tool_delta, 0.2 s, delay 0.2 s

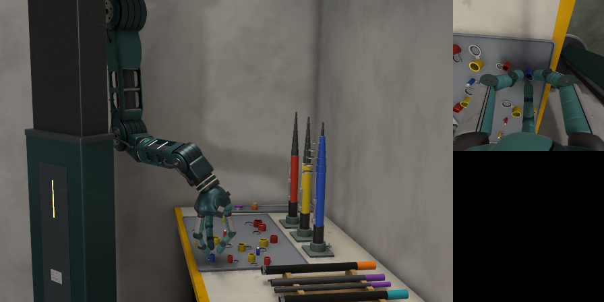R -30 504 1437, 0 100 0, -96 0 29, 21, tips 0 -19 152, 16 9 152, -16 9 152. Base. Camera 548, 0 17 99, 100 -1 0

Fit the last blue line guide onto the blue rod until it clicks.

R500500519500500500490t500506500i497498500m505497500 B500500500
